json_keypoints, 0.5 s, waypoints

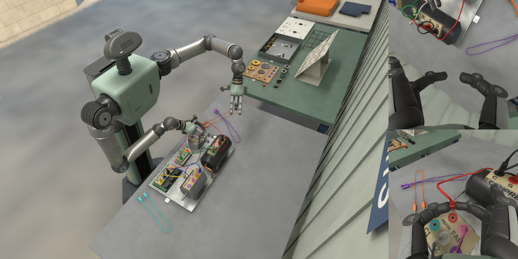R 380 201 116, 57 65 -50, 76 -65 2, 5, tips 0 -14 128, 23 78 146, 0 9 131, -23 78 145. L 513 330 247, 23 -38 -90, -34 83 -44, 21, tips 0 21 129, 23 -101 131, 0 -18 131, -23 -101 130. Base. Camera 905 -640 1247, -38 54 -75, 84 55 -4
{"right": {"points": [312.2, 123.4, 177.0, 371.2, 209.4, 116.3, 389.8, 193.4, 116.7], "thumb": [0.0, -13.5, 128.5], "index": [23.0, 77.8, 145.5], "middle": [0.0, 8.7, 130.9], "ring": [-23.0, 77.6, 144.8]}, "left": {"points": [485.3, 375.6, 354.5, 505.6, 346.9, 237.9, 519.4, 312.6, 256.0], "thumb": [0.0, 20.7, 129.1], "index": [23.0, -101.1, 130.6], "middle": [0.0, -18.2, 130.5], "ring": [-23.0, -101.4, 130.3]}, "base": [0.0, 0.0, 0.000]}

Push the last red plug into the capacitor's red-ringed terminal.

{"right": {"points": [305.4, 118.7, 171.2, 363.4, 200.5, 104.6, 378.6, 187.5, 104.8], "thumb": [0.0, -2.5, 122.5], "index": [23.0, 77.8, 144.5], "middle": [0.0, -8.3, 119.9], "ring": [-23.0, 78.6, 144.8]}, "left": {"points": [485.5, 375.4, 354.4, 505.8, 346.8, 237.8, 519.6, 312.6, 255.8], "thumb": [0.0, 20.3, 128.9], "index": [23.0, -103.6, 128.1], "middle": [0.0, -18.0, 130.6], "ring": [-23.0, -103.6, 128.1]}}
